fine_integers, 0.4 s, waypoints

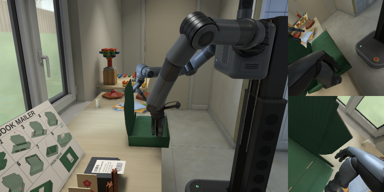R 569 -235 817, -37 2 -93, 93 -2 -37, 85, tips 17 -5 124, 28 97 125, 6 98 125, -17 98 121. L 431 141 779, 0 27 -96, -2 96 27, 19, tips 17 -29 124, 25 -65 125, 6 -65 125, -14 -65 121. Base. Camera 467 1025 1242, 5 -96 -29, -100 -6 1
56874,-23476,81683,-20285,-19840,3728,8538,1703,-454,12391,2818,9711,12468,560,9756,12477,-1715,9765,12094,43116,14057,77880,-340,31040,4334,1946,1675,-2902,12367,2512,-6485,12494,560,-6512,12478,-1420,-6516,12093,0,0,0

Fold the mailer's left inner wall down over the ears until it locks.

56900,-23490,81681,-20285,-19839,3727,8491,1711,-379,12391,2818,9633,12443,560,9738,12476,-1709,9716,12105,41986,14403,75894,-335,31083,4352,1948,1693,-2935,12304,2505,-6478,12495,560,-6468,12477,-1385,-6484,12019,1,0,-4
